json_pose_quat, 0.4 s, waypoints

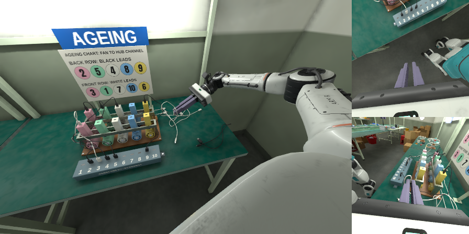R 528 -281 193, 13 87 -47, 99 -15 0, 6. L 329 291 341, 0 0 -100, -56 -83 0, 14. Base. Head -31 42. Camera 141 -44 563, 63 -38 -67, -52 -85 0
{"right": {"position": [0.528, -0.281, 0.193], "rotation": [0.336, -0.650, -0.559, -0.390], "gripper": 0.006}, "left": {"position": [0.329, 0.291, 0.341], "rotation": [0.001, 0.957, -0.290, 0.001], "gripper": 0.014}, "base": [0.000, 0.000, 0.000], "head": [-0.546, 0.735]}

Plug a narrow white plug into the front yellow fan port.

{"right": {"position": [0.572, -0.254, 0.240], "rotation": [0.325, -0.672, -0.498, -0.441], "gripper": 0.000}, "left": {"position": [0.329, 0.292, 0.340]}, "head": [-0.547, 0.735]}
